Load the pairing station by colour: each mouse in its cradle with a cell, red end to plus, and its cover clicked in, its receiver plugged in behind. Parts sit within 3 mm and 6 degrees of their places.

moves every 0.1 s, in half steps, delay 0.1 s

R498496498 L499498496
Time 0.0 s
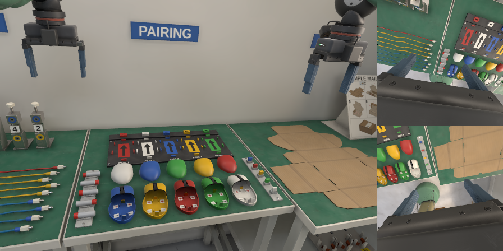C526 R593542398500600500597500526110e679475304 L416549411500600500597500526110e365511296

B501496500
B504486500
B509473500
R508502501 B512462501
B515453501
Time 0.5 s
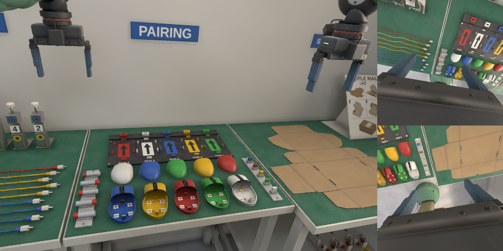C526 R598541402501600500597499526110e683475307 L421549414500600500597500526110e369512299

B516450500
B516450499
B514455500
B511465500
B507477500
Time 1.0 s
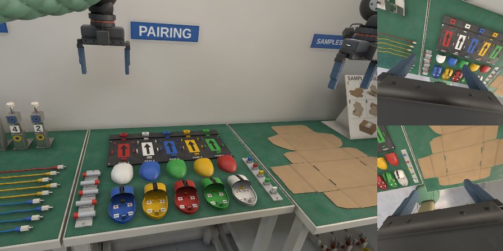C526 R621543416500600500597500526110e704475320 L444549428499600500597501526110e390511312

hold
hold
hold
hold
L508498503
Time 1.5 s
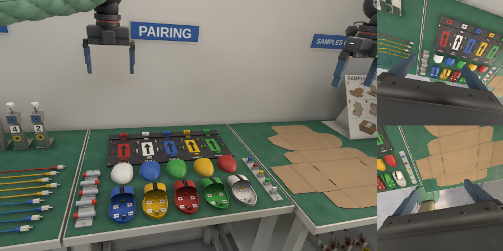C526 R623541417500600500597500526110e709475324 L446549429500600500597500526110e395512314

hold
hold
hold
hold
hold
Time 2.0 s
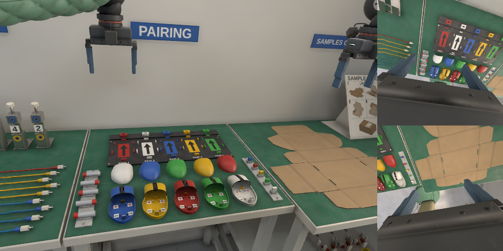C526 R624542418500600500597500526110e710475324 L447549430500600500597500526110e395512315

L512510488500500500461
L528524478
L548546461500502500500
L563562447
L576576437500504500500e490528500
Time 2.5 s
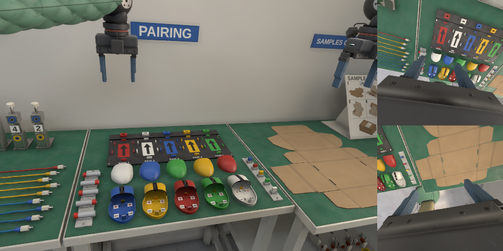C526 R624542418500600500597500526110e709475324 L454555425500600500597501525071e394513314

L581580435500506498500e495526505
L581580435500506498500e499528510
L581580435500506500500e500534514
L583580434500506500500e503534519
L581578435500506498500e511528524
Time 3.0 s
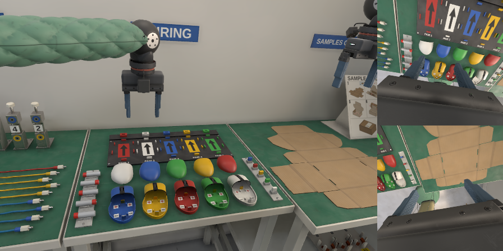C526 R624542418500600500597500526110e709475324 L472574411499600500598501521071e391519313

L581580435498504498500
L580576437500504498500
L578578437500506500500
L578578437e523532538
L572576440498504498500e525532538
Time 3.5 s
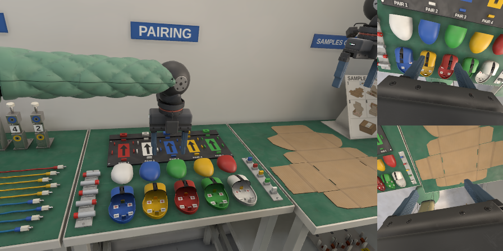C526 R624542418500600500597500526110e709475324 L495597393499600500599501516071e393526319

L560562452
L540548466
L521532481500500500500
L507514491
hold
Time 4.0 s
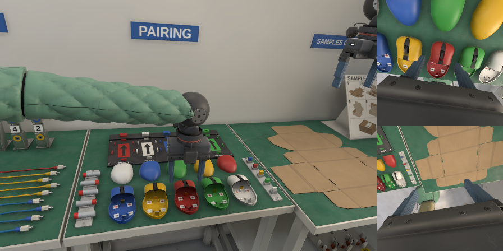C526 R624542418500600500597500526110e709475324 L507611384500600500599500515071e397532325

hold
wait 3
L498494498
hold
hold
hold
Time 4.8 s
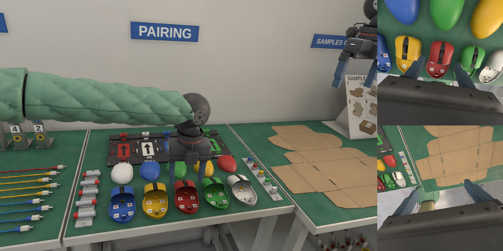C526 R624542418500600500597500526110e709475324 L507611384500600500599500515071e398532325

L500510498
L500524498
L500540498
L500546498e508524513
L500540498
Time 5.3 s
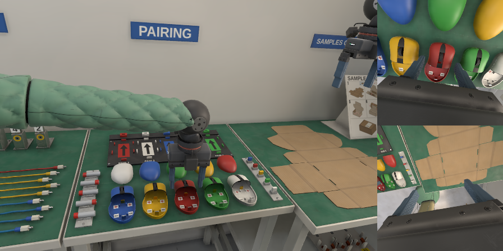C526 R624542418500600500597500526110e709475324 L507617384500600500599500515071e398535326

L498524498
L498510498
hold
hold
hold
L498498498502500500485
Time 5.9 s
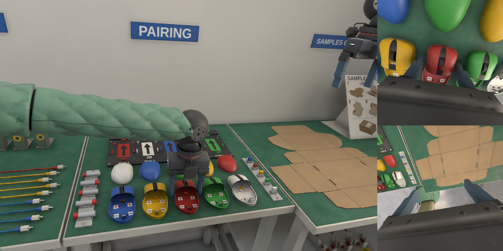C526 R624542418500600500597500526110e709475324 L507622384500600500599500515071e398538327

hold
L498496498500500500500
hold
hold
L500498498
L500488498
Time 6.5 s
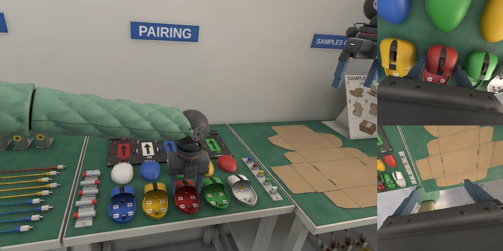C526 R624542418500600500597500526110e709475324 L507622384500600500599500515064e398538327

L498468498
L491448505
L479436517
L456440538e494478487
L430458562500498502500e492486487
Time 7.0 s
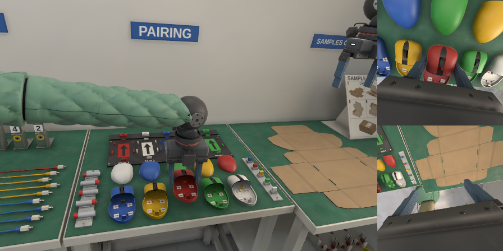C526 R624542418500600500597500526110e709475324 L506613386500600500599500515064e397534325

L411478582497498504500e490498488
L402492588497498506500e496506497
L402496588497496506500e500508502
L404496587499496506500e507508509
L404496587499498506500e510510514
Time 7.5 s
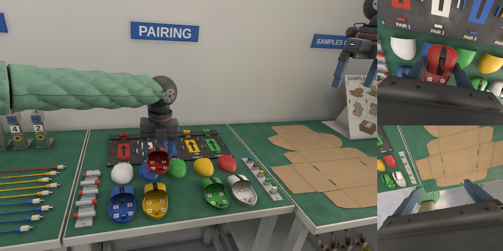C526 R624542418500600500597500526110e709475324 L482608408497600497598504517064e395532322

L404496587499498506500e515512520
L404498587499498506500e522510528
L404504587499498506500e526516532
L411512578499498506500e527522534
L428524564499498504500e527526534
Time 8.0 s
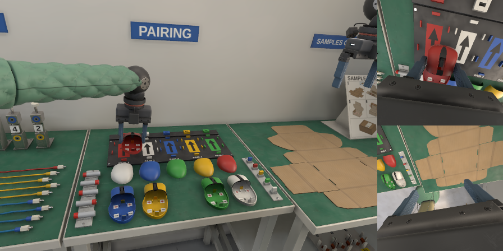C526 R624542418500600500597500526110e709475324 L457608431493600495598508519064e397533325

L453532542499498504500e526528532
L479532519e519524523
L496524501
hold
L500500498
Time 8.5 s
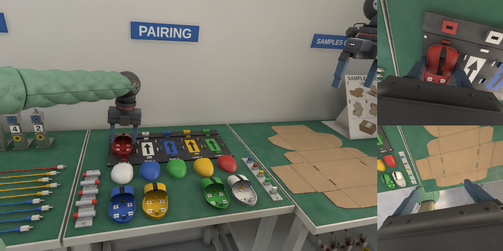C526 R624542418500600500597500526110e710475324 L449616438491599494597510520064e400537329

hold
hold
hold
L501504496502502500500
L501508496
L501510496
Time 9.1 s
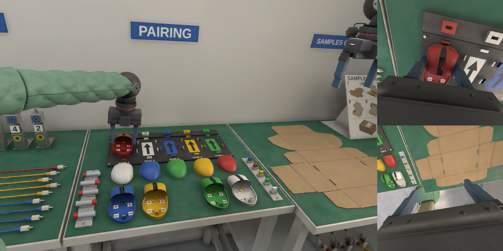C526 R624542418500600500597500526110e709475324 L449616438491599494597510520064e400538329

L498506500
L500504502
L502502502502500498500
L502502500505500493500
L500504498508500487500
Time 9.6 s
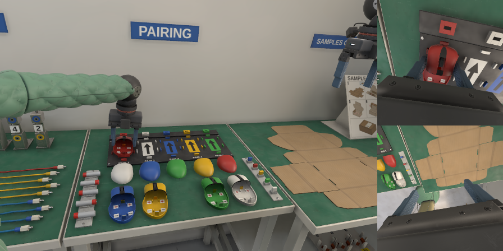C526 R624542418500600500597500526110e709475324 L450618439491599495598510519064e400539329

L499504496508500487500
L497504495508500489500
hold
hold
hold
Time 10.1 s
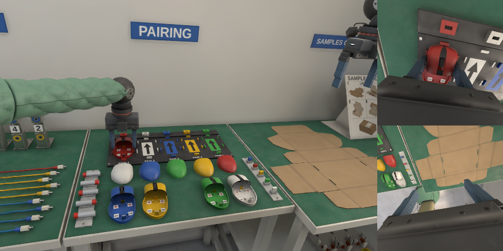C526 R624542418500600500597500526110e710475324 L450620439500600501598500520064e396542325

L498498498500500500510
L498498498500500498508
hold
L499498496500500500500
hold
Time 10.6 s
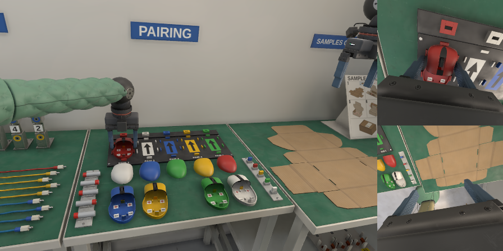C526 R624542418500600500597500526110e709475324 L450620439500600501598499520072e396543325

L500496498
L500486498
L500466498e509488507
L516450490
L546442477
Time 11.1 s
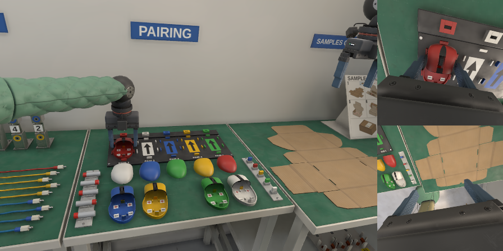C526 R624542418500600500597500526110e710475324 L450618438500600501598500520072e396541325

L579454461
L606472451e521486521
L624488444e528488528
L626498442e531496533
L628500440e535500536
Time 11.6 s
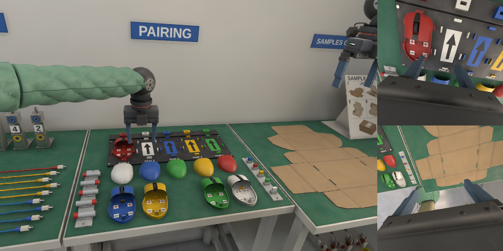C526 R624542418500600500597500526110e710475324 L471608429500600501598500520072e398535326

L626496440e539498538
L624496442e546496543
L626496442e552494546
L628498440
L626498440
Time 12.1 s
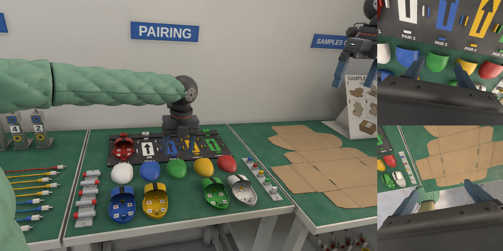C526 R624542418500600500597500526110e709475324 L503609415500600501598500520072e407532335

L626498440498498498500e567502553
L628498440e578498556
L619498445e577498552
L611500448
L589504457
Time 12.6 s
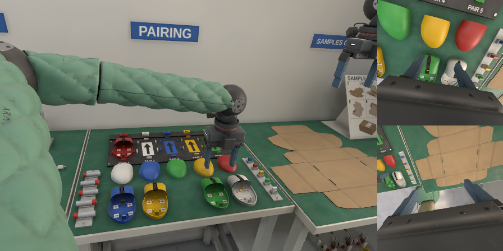C526 R624542418500600500597500526110e709475324 L536609401500600500598500521072e424530347

L559508470
L529508484
hold
hold
hold
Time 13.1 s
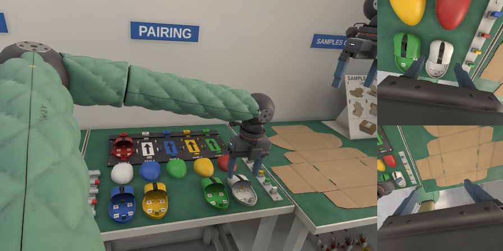C526 R624542418500600500597500526110e709475324 L550611394500600500598500520072e433531353

hold
L500510500
L498524500
L498540500
L498546500e511528510
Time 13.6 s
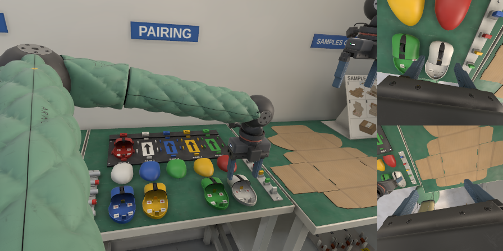C526 R624542418500600500597500526110e709475324 L550613395500600500598500520072e433532353

L498540498
L498524498
L500508498
hold
hold
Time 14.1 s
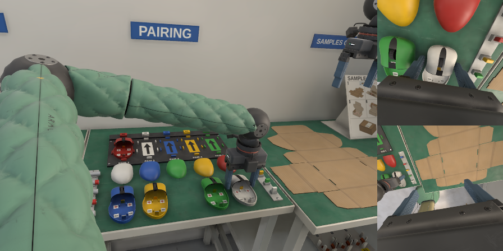C526 R624542418500600500597500526110e709475324 L550622395500600500598500520072e434536354

L498498498
L498498498500500500485
hold
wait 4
L498494498
L498478498
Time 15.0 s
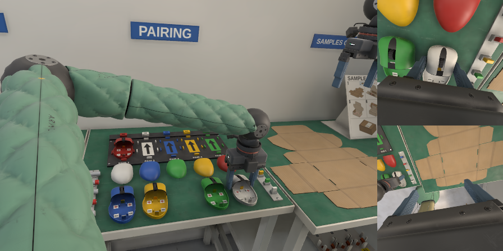C526 R624542418500600500597500526110e709475324 L550622395500600500598500520064e434537354

L496458499
L483438508
L465434519500500502500
L431448540e469482479
L405468556498500502500e457492473
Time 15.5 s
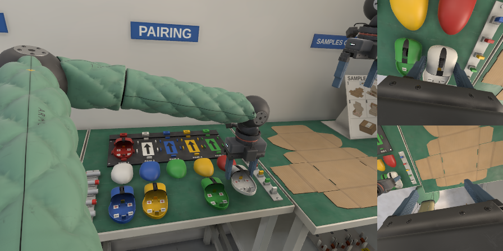C526 R624542418500600500597500526110e709475324 L548613396500600500598500520064e431532352

L389486564497500504500e450504470
L385494568e461508476
L384496570499500506500
L385496568499500506500
L389498564497500506500
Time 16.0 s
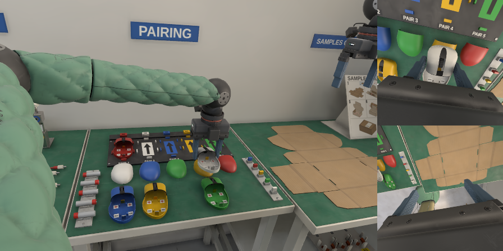C526 R624542418500600500597500526110e709475324 L520608413497600498598503520064e419530344

L385498568e480512487
L384496570497500504500
L384496570499500506500
L387500568499500506500
L391504565499500504500e501516504
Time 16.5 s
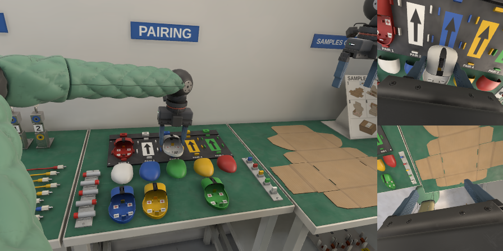C526 R624542418500600500597500526110e709475324 L491608431494600495598507520064e412532339

L409516551499500504500
L432528538
L463534521
L487528508
L498516500
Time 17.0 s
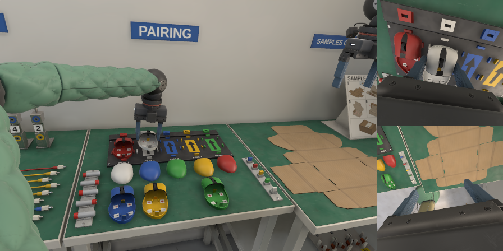C526 R624542418500600500597500526110e709475324 L471614443491599494598510520064e411537339

hold
hold
hold
L498502498
L498506498
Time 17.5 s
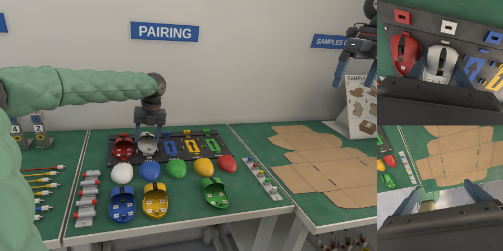C526 R624542418500600500597500526110e709475324 L470616443491599495597510520064e411538339

L498508498500502500500
L500506498
L502504500
L502500502500500498500
L500500500505500493500
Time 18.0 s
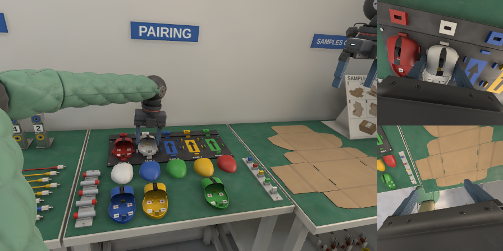C526 R624542418500600500597500526110e709475324 L471618444491599495598510519064e411539339

L498502498508500487500
L499504496508500487500e489516492
L499504496506500489500
L499502496505500493500
hold
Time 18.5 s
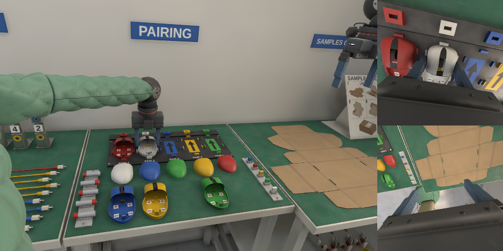C526 R624542418500600500597500526110e709475324 L471620444499600500598501519064e407541336

hold
hold
L498498498500500500510
L498498498500500500508
hold
hold
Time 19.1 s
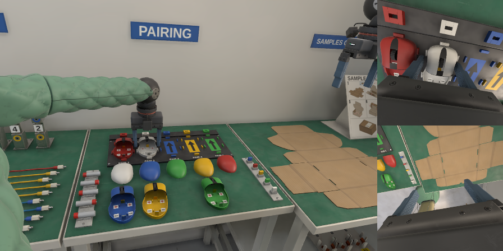C526 R624542418500600500597500526110e709475324 L470620444501600501598499519074e406542335

L500488498
L500470498
L498454486
L495444463
L490450430500498500500e467476465
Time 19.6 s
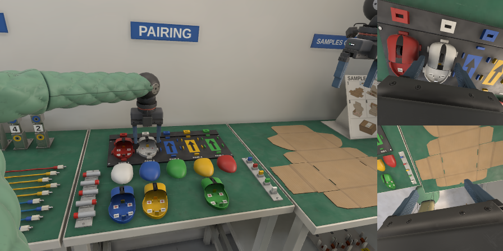C526 R624542418500600500597500526110e709475324 L470614442500600501598499519072e406540335

L487468399e450482446
L486484379500498500500e441490434
L487494371498496500500e440498430
L487498371498496500500e444500429
L487500371498496500500e446504427
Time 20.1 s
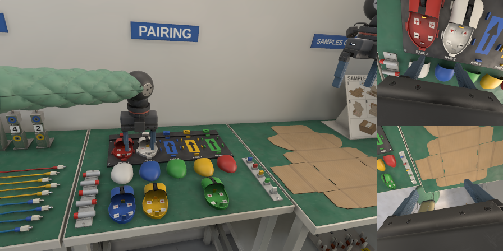C526 R624542418500600500597500526110e709475324 L468608415500600501598500522072e391534318

L487500371498496500500e448508426
L487500369498496500500e449508422
L486502377e458506427
L488504393498498500500
L492506418498498500500
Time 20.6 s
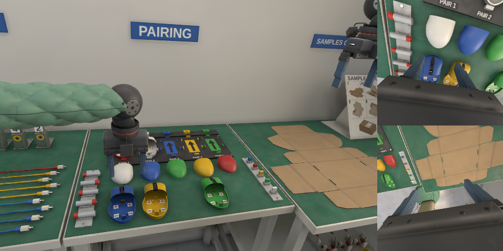C526 R624542418500600500597500526110e709475324 L465609384500600501597500524072e377534297

L494510443
L497510469
hold
hold
hold
